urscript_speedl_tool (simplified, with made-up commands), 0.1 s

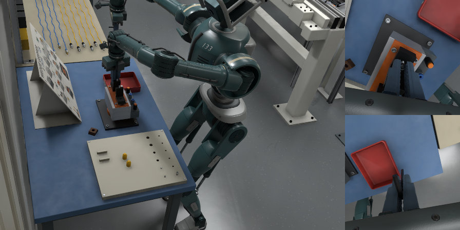R -143 941 1643, 0 100 0, -22 0 98, 5. L -113 1023 1389, 0 100 -2, 82 1 57, 8. Base. Camera 1155, 9 65 76, 99 -13 0

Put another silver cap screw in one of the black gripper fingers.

right: speedl(in_tool([0.000, 0.000, 0.000, 0.00, 0.00, 0.00]), a=5)
right: rq_move(255)
left: speedl(in_tool([0.000, 0.000, 0.029, 0.00, 0.00, 0.00]), a=5)
left: rq_move(254)
set_base([0.000, 0.000, 0.00])
